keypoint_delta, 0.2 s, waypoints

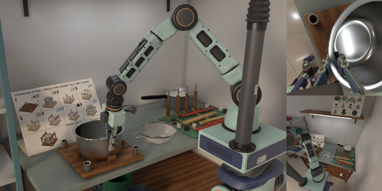R -134 608 1161, -12 98 16, -55 -20 81, 13. Base. Camera 1551, 0 32 95, 100 -1 0

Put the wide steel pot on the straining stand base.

R501500500517507476483493526
